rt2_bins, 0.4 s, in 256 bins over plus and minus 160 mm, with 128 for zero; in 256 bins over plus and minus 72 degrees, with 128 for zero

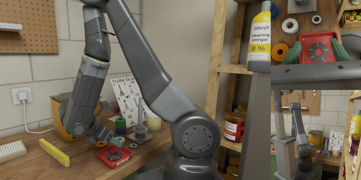R 332 143 72, 22 -66 -71, -95 -32 0, 64. Base. Camera -262 316 417, 89 -40 -21, -41 -91 0

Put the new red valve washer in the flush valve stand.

0 178 121 194 134 130 125 106 128 128 128
